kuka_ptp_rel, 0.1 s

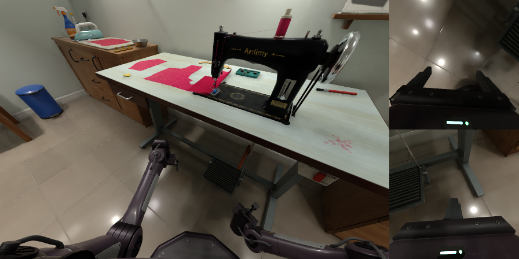R joints 25 41 -96 88 29 -73 106, 383 -262 236, 48 -46 -75, -69 -73 0, 0. L joints 14 0 -4 82 9 -96 -5, 522 212 362, 0 0 -100, 0 -100 0, 110. Torso joints 341. Base. Camera 136 8 1057, 73 8 -68, 11 -99 0

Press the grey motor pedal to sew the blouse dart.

R: PTP_REL {A1 1.40, A2 -1.05, A3 1.89, A4 -1.65, A5 -5.81, A6 3.58, A7 -0.94}
